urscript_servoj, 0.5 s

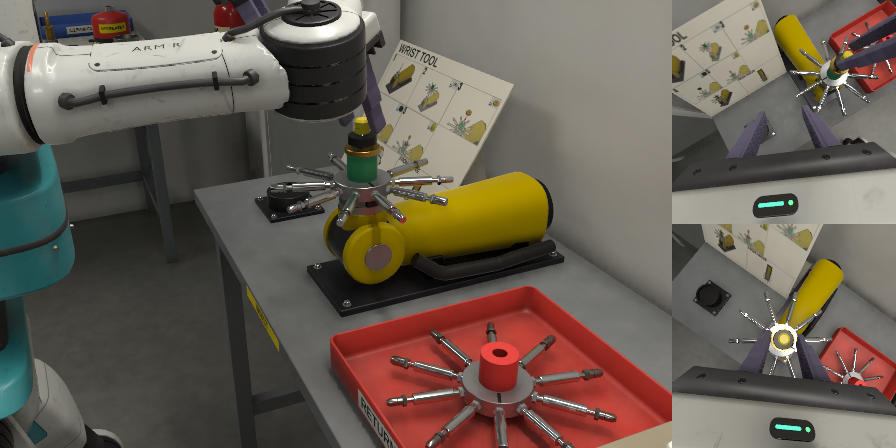R joints 92 20 -78 93 -105 86 47, 547 -13 274, 37 17 -91, 41 -91 0, 46. L joints 100 55 -78 112 -92 82 33, 509 189 324, 42 -21 -88, -44 -90 1, 66. Torso joints 364. Camera 117 -881 581, 37 82 -44, 91 -42 -3
servoj([1.6106, 0.3565, -1.3617, 1.6199, -1.8307, 1.5064, 0.8235]) # right
rq_move(163) # right
servoj([1.7445, 0.9567, -1.3679, 1.9610, -1.5999, 1.4340, 0.5710]) # left
rq_move(123) # left
set_torso([0.364])

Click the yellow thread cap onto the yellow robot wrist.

servoj([1.6723, 0.3864, -1.3120, 1.6793, -1.7628, 1.5817, 0.8506]) # right
